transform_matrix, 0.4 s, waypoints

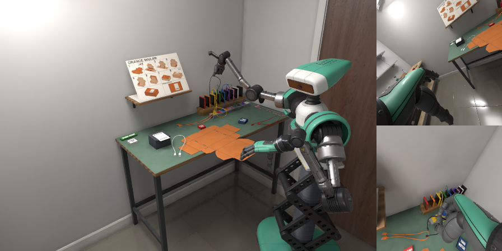R 524 -674 1242, 40 -6 -92, -16 -99 -1, 0, tips 18 41 105, 19 54 107, 7 44 64, -10 43 56, -22 41 51. L 370 341 1129, 24 -13 -96, -84 46 -27, 96, tips 15 12 123, 21 -106 124, 4 -106 125, -13 -107 122, -28 -104 102. Base. Camera 586 1334 1763, 6 -91 -42, -100 -5 -4
right matrix: 0.904 -0.156 0.398 0.524 -0.145 -0.988 -0.057 -0.674 0.402 -0.006 -0.916 1.242; gripper: 0.000; thumb: 0.018 0.041 0.105; index: 0.019 0.054 0.107; middle: 0.007 0.044 0.064; ring: -0.010 0.043 0.056; little: -0.022 0.041 0.051
left matrix: -0.480 -0.845 0.236 0.370 -0.877 0.462 -0.133 0.341 0.003 -0.271 -0.963 1.129; gripper: 0.096; thumb: 0.015 0.012 0.123; index: 0.021 -0.106 0.124; middle: 0.004 -0.106 0.125; ring: -0.013 -0.107 0.122; little: -0.028 -0.104 0.102
base: 0.000 0.000 0.000

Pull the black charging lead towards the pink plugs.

right matrix: 0.904 -0.156 0.398 0.543 -0.145 -0.988 -0.058 -0.664 0.402 -0.005 -0.915 1.225; thumb: 0.018 0.043 0.104; index: 0.019 0.051 0.106; little: -0.021 0.040 0.052
left matrix: -0.481 -0.846 0.229 0.370 -0.877 0.460 -0.142 0.341 0.015 -0.269 -0.963 1.129
